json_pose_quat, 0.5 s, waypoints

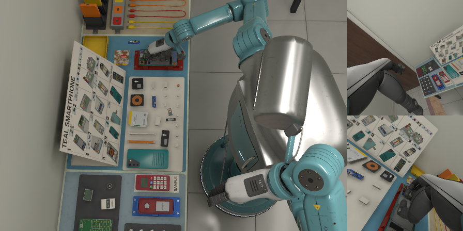R 327 -452 886, 4 11 -99, 94 -34 0, 4, tips 17 33 106, 18 61 108, 7 43 74. L 256 198 1483, 0 0 -100, -100 0 0, 96, tips 15 12 123, 21 -106 124, 4 -106 125. Base. Camera 387 268 2296, -4 -32 -95, -97 24 -4
{"right": {"position": [0.327, -0.452, 0.886], "rotation": [0.033, -0.816, -0.575, -0.046], "gripper": 0.004, "thumb": [0.017, 0.033, 0.106], "index": [0.018, 0.061, 0.108], "middle": [0.007, 0.043, 0.074]}, "left": {"position": [0.256, 0.198, 1.483], "rotation": [0.001, 0.707, -0.707, 0.000], "gripper": 0.096, "thumb": [0.015, 0.012, 0.123], "index": [0.021, -0.106, 0.124], "middle": [0.004, -0.106, 0.125]}, "base": [0.000, 0.000, 0.000]}

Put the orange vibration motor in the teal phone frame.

{"right": {"position": [0.269, -0.360, 0.861], "rotation": [0.035, -0.815, -0.576, -0.046], "gripper": 0.003, "thumb": [0.018, 0.034, 0.107]}}
